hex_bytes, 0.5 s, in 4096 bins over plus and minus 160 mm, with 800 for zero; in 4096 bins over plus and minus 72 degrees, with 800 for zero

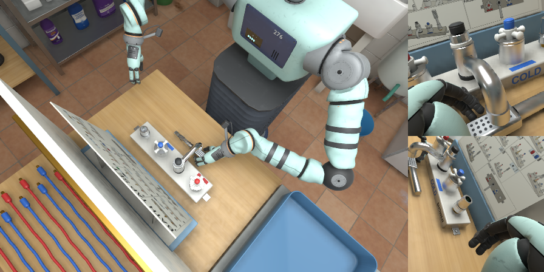R -177 730 533, 0 100 0, -16 0 -99, 45, tips 12 10 105, 20 68 106, 5 68 105. L 63 862 278, -39 85 34, 67 0 75, 37, tips 13 -14 104, 20 -64 105, 5 -64 105. Base. Camera 881, 8 92 38, 100 -9 0

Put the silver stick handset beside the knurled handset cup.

8008008008008008006F08008008008008008008008008007F780382F8038037FADBE81072A7D07F58757EA7FC8867DC800800800
